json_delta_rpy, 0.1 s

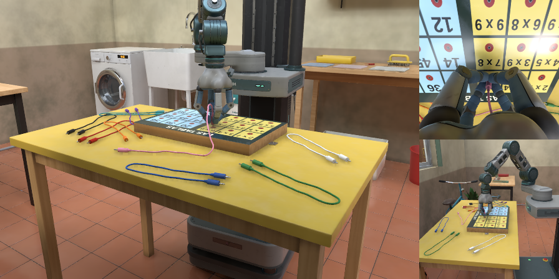R 478 53 63, 1 0 -100, 78 62 1, 11, tips 0 -13 154, 9 0 153, 0 17 156, -18 0 156. Base. Camera 1472 548 349, -85 -44 -31, -46 89 -1

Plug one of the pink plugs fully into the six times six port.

{"arm": {"position": {"x": 1.2, "y": -0.8, "z": -0.3}, "grip": 0.00}}
